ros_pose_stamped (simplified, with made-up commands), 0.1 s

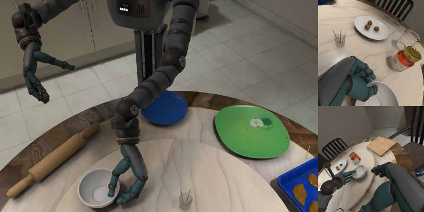R 507 -93 240, 8 87 -48, 97 -18 -18, 96, tips 15 -12 123, 21 106 124, 4 106 125, -13 107 122, -28 104 102. L 716 151 79, 70 -37 -60, -23 -92 30, 12, tips 15 -32 124, 21 -60 125, 4 -57 126, -12 -56 122, -28 -60 110. Camera 1016 344 745, -68 -19 -71, -27 96 0
right_pose: {position: {x: 0.5071, y: -0.0925, z: 0.2396}, orientation: {x: -0.690, y: -0.513, z: -0.339, w: 0.381}}
right_gripper: {position: 0.0960}
right_thumb: {thumb_x: 0.0149, thumb_y: -0.0120, thumb_z: 0.1231}
right_index: {index_x: 0.0211, index_y: 0.1056, index_z: 0.1242}
right_middle: {middle_x: 0.0039, middle_y: 0.1063, middle_z: 0.1253}
right_ring: {ring_x: -0.0126, ring_y: 0.1067, ring_z: 0.1216}
right_little: {little_x: -0.0281, little_y: 0.1043, little_z: 0.1022}
left_pose: {position: {x: 0.7155, y: 0.1510, z: 0.0789}, orientation: {x: 0.894, y: -0.043, z: 0.403, w: 0.190}}
left_gripper: {position: 0.0115}
left_thumb: {thumb_x: 0.0151, thumb_y: -0.0317, thumb_z: 0.1242}
left_index: {index_x: 0.0209, index_y: -0.0597, index_z: 0.1253}
left_middle: {middle_x: 0.0042, middle_y: -0.0566, middle_z: 0.1256}
left_ring: {ring_x: -0.0124, ring_y: -0.0561, ring_z: 0.1218}
left_little: {little_x: -0.0276, little_y: -0.0599, little_z: 0.1095}

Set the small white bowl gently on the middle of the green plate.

right_pose: {position: {x: 0.5070, y: -0.0926, z: 0.2397}, orientation: {x: -0.690, y: -0.513, z: -0.340, w: 0.381}}
left_pose: {position: {x: 0.7155, y: 0.1505, z: 0.0791}, orientation: {x: 0.894, y: -0.043, z: 0.403, w: 0.190}}
left_gripper: {position: 0.0065}
left_thumb: {thumb_x: 0.0151, thumb_y: -0.0356, thumb_z: 0.1242}
left_index: {index_x: 0.0209, index_y: -0.0547, index_z: 0.1253}
left_middle: {middle_x: 0.0041, middle_y: -0.0576, middle_z: 0.1256}
left_ring: {ring_x: -0.0124, ring_y: -0.0511, ring_z: 0.1218}
left_little: {little_x: -0.0276, little_y: -0.0539, little_z: 0.1095}
